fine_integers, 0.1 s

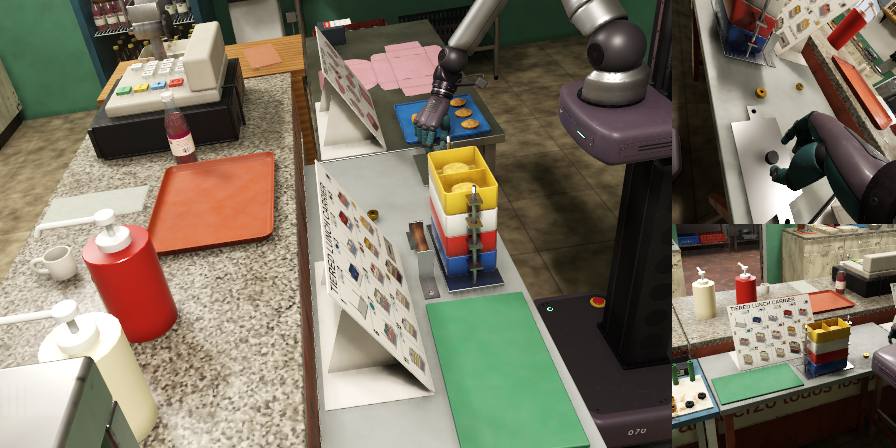R 413 -209 61, 0 0 -100, 71 70 0, 23, tips 15 20 124, 15 73 125, 6 43 74, -10 41 66, -22 39 60. Base. Camera 688 1254 872, 1 -83 -56, -99 7 -13
41325,-20884,6059,-12141,-28921,10,2288,1492,2048,12431,1517,7343,12509,627,4330,7434,-1002,4054,6624,-2153,3871,5979,0,0,0

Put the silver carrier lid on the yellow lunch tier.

41372,-20843,5696,-12140,-28918,7,2297,1507,2037,12432,1510,7346,12506,623,4336,7493,-1006,4062,6626,-2109,3852,5922,-15,-4,1
